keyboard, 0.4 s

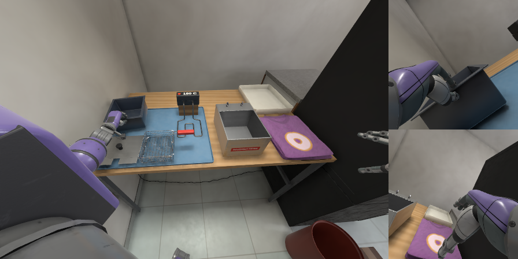R 561 357 248, -13 74 66, 11 -65 75, 96, tips 15 -12 123, 21 106 124, 4 106 125, -13 107 122. L -412 505 587, -4 73 68, 5 68 -73, 0, tips 16 -39 124, 22 -55 125, 1 -52 125, -13 -54 121. Base. Head 26 45. Camera 613, 0 71 71, 100 0 0

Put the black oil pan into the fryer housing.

L> d28 r41 s8 i1 thumb -1 1 1 middle 0 1 0
